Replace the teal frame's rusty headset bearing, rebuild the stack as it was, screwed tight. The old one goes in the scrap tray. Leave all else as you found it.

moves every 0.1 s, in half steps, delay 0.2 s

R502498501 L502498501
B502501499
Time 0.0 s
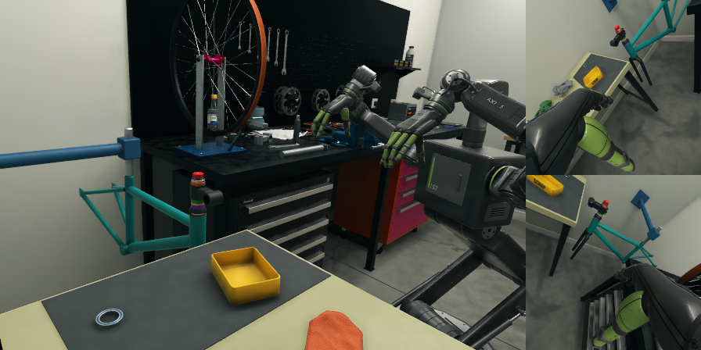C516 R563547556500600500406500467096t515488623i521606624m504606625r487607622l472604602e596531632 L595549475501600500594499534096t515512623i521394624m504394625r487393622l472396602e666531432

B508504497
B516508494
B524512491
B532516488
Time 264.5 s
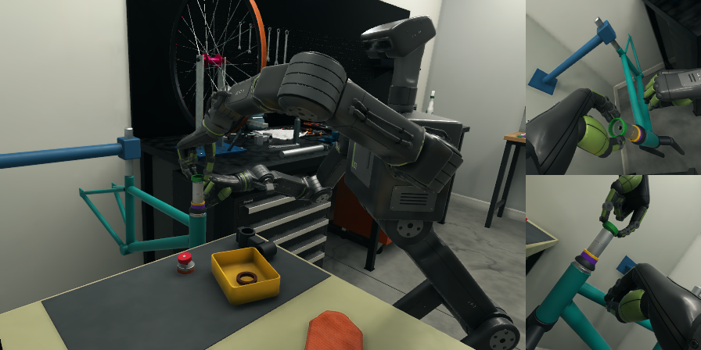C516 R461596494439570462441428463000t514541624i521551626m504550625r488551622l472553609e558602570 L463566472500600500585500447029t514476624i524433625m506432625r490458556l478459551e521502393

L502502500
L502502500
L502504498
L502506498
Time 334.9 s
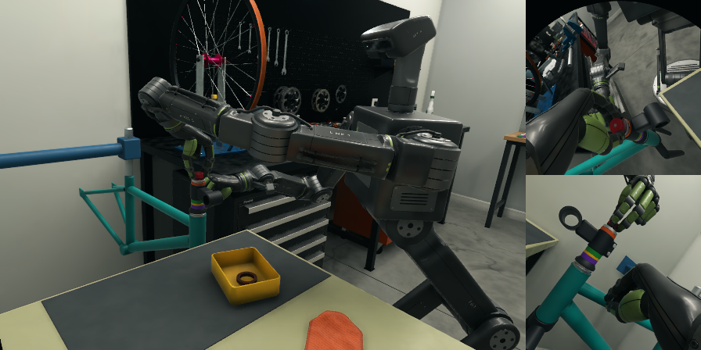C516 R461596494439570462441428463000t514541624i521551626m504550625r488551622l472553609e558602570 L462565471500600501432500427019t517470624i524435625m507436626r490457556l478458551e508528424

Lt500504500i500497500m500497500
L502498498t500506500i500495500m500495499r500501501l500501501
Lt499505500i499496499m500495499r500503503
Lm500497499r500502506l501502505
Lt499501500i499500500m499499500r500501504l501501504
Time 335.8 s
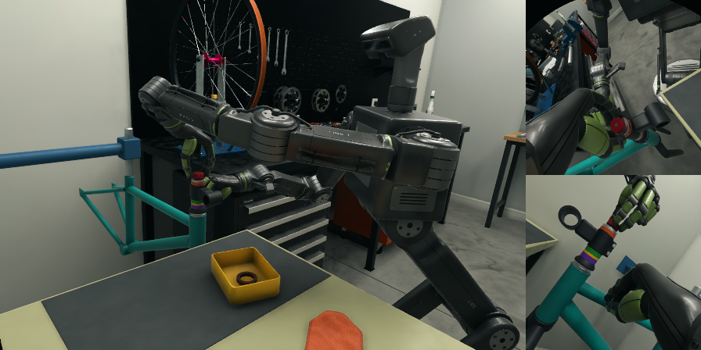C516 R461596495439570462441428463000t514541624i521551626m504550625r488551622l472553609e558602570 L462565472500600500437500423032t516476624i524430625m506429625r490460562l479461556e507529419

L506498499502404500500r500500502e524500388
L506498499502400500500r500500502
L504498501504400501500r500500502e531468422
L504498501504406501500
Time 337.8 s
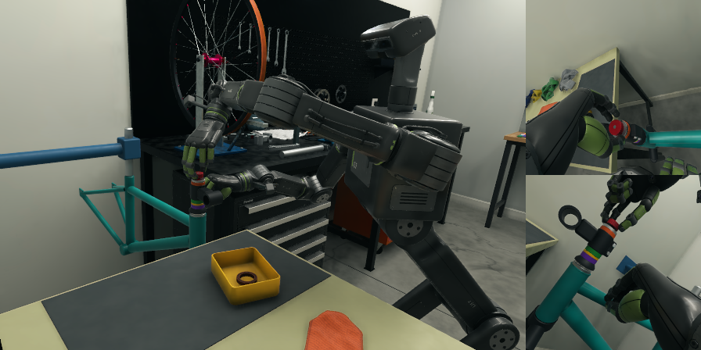C516 R461596495439570462441428463000t514541624i521551626m504550625r488551622l472553609e558602570 L462565472501600500520500598032t515476624i524430625m506429625r490460566l479461560e512513437

hold
L503498496500500500500
Li500501500m500501500
Lt500496500i500505500m500505500
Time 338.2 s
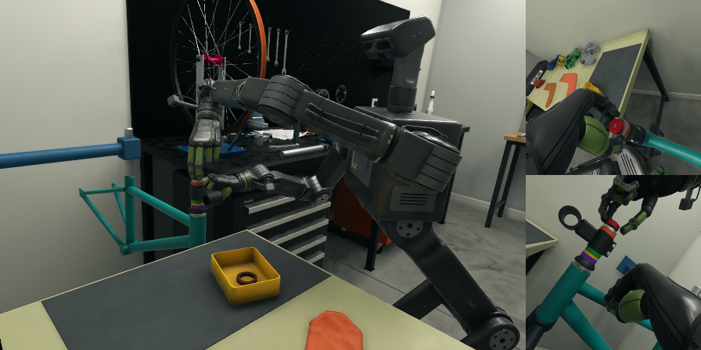C516 R461595495439570462441428463000t514541624i521551626m504550625r488551622l472553609e558603570 L462564472500600500500500600032t515476624i524430625m506429625r490460566l479461560e513512441

Li500505500
Lt500496500i500505500m500505500
L503498496t500496500i500505500m500505500
Li500501500m501500500
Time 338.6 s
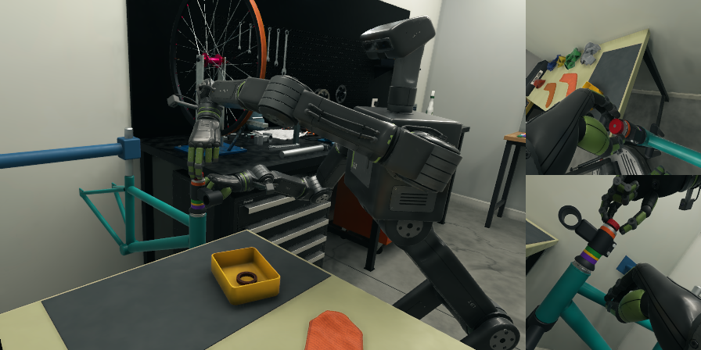C516 R461596495439570462441428463000t514541624i521551626m504550625r488551622l472553609e558603570 L462565472500600500500500600025t515473624i524434626m506433625r490460566l479461560e513512441

Lt500499500i500501500m500501500
Lt501491497i499505498m500504498r500500498l500500499
Lt501483495i499510497m499509496r500500497l501500497
Lt501485496i499509498m500508497
Li499509498m500508497r500500497
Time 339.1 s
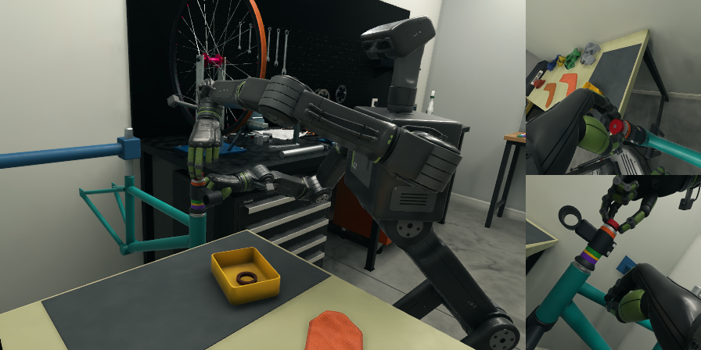C516 R461596495439570462441428463000t514541624i521551626m504550625r488551622l472553609e558603570 L462565472500600500500500600021t515471624i524436625m506435625r490460565l478461559e513512441

L502498498500516500500r500500497l501500498
L502500498500544500500l500500498e490502456
L505498497500574500500r500500497l500500498
L503498496500596500500l500500498
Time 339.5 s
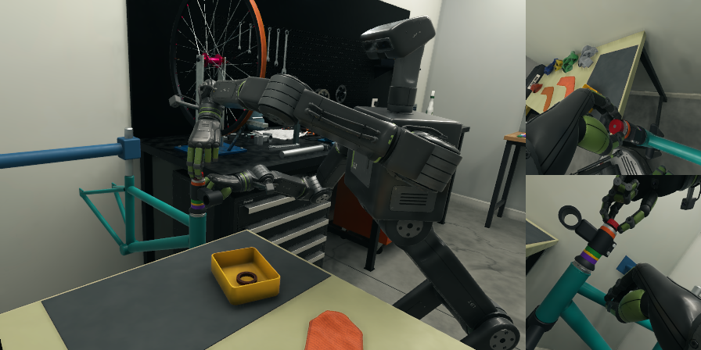C516 R461596495439570462441428463000t514541624i521551626m504550625r488551622l472553609e558602570 L462565472500600500515500599019t516471624i524437626m506435625r490460561l479461555e512512437

L503498496500608500500t501483495i498509497m499508497r500499497l500499498e505470406
L505498497500612500500t501481494i498509497m499509497l500499498
L505498497498612500500t501479492i498510496m500510496r500499498l500499498
L503498496498612500500t501479493i498511496r500499498
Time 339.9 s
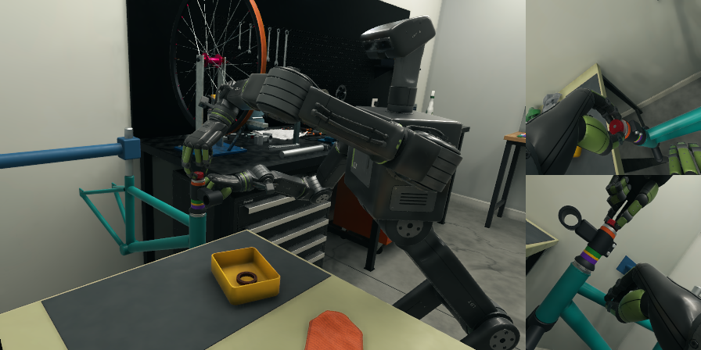C516 R461595495439570462441428463000t514541624i521551626m504550625r488551622l472553609e558602570 L462565472500600500579500561019t516471624i524437626m506436625r490460558l479460553e513507417

L503498496500612500500l500499499
L503498496500612500500t500480493r499499499l500499499
L503498496500606500500e515538425
L503498496500596500500
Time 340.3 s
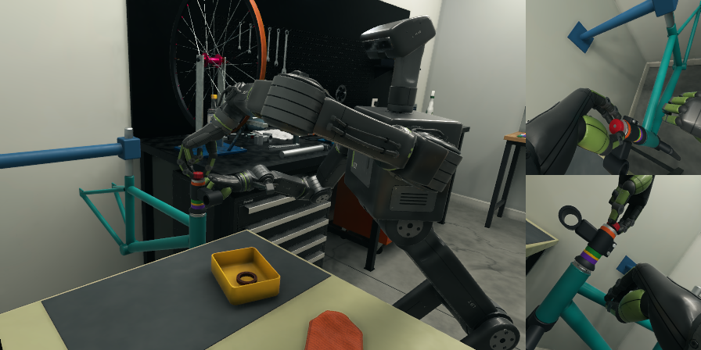C516 R461596494439570462441428463000t514541624i521551626m504550625r488551622l472553609e558602570 L463565472500600499598500483018t517470624i524437625m506436625r490459556l478459551e516512396

L501498496502590500500r500498500
L501498496502588500500e498538484
L501496496500588500500
L498496498500588498500
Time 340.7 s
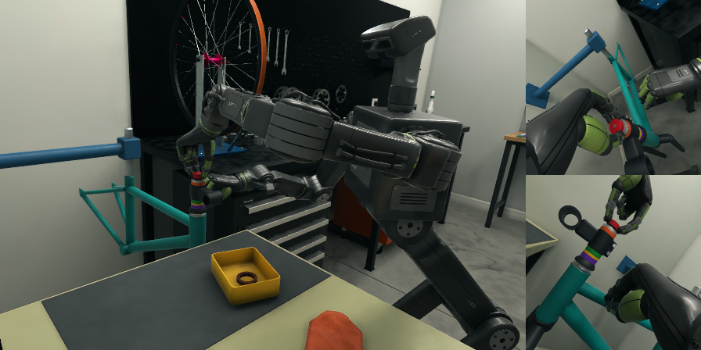C516 R461596494439570462441428463000t514541624i521551626m504550625r488551622l472553609e558602570 L463565472500600500565500424018t517470624i524437625m506436625r490457556l478458551e517520388

L498496498500590498500
L498496498500594500500
L498496498500600500500e467514588
L498496498500602498500
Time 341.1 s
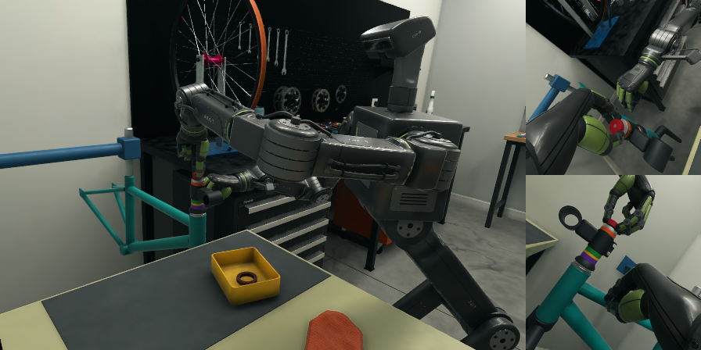C516 R461596494439570462441428463000t514541624i521551626m504550625r488551622l472553609e558602570 L462565471499600499503499400018t517470624i525437625m507436625r490457556l478458551e512529395

L498496500500592498500
L498496500498580500500t498481493
L498496498498554500500
L500496498
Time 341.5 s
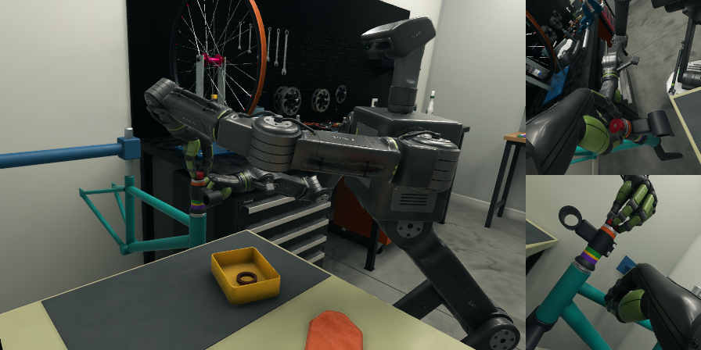C516 R461595494439570462441428463000t514541624i521551626m504550625r488551622l472553609e558603570 L462565471500600500440500420018t518469624i525436625m507435625r490457556l478458551e508529419

L500496498500504500500
hold
Lt497483494i497511496m499510496
Lt498492498i499505499m500505499
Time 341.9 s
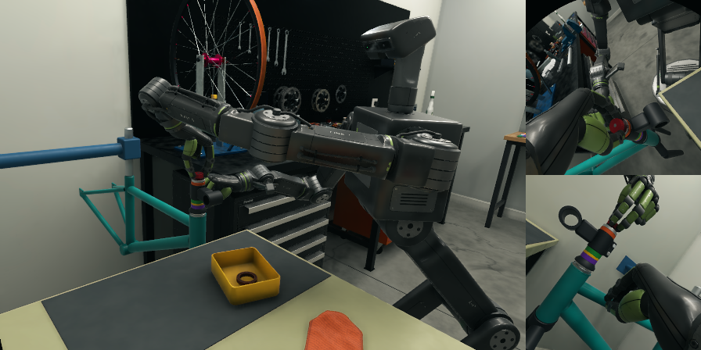C516 R461596494439570462441428463000t514541624i521551626m504550625r488551622l472553609e558603570 L462565471500600500432500427018t518469624i525436625m507435625r490457556l478458551e508528424

Lt500501500i500499500m500499500
Lt500503500i500498500m500497500
Lt500504500i500496500m500496500
Lt499506500i499495499m500496499r500501502l500501501
Lt498504500r500502506l501502505
Lm500499500r500501504l500501504
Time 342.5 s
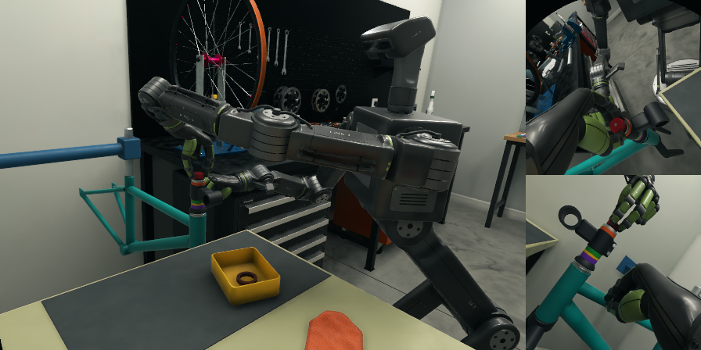C516 R461596495439570462441428463000t514541624i521551626m504550625r488551622l472553609e558603570 L462565471499600500432500427026t518473624i525432626m506431626r490457556l478458551e508528424

Li499500500r500503504l500501503
L504500499500480500500t499501501r500502504l501502503
L504500499500452500500l501501503e501508419
L505498495500426500500
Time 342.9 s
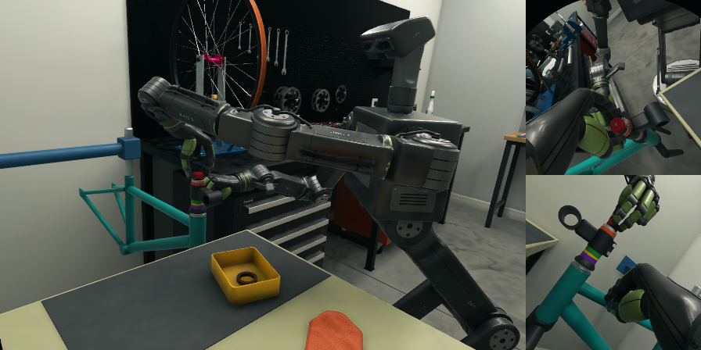C516 R461596495439570462441428463000t514541624i521551626m504550625r488551622l472553609e558603570 L462565472500600500433500426032t516476624i524429625m506430625r490460562l478460555e507528422

L505496495502410500500r500500502l500500502
L504498499504400501500r500499502e525498394
L506498501504400501500l500500501
L506496501504404501500e532456432
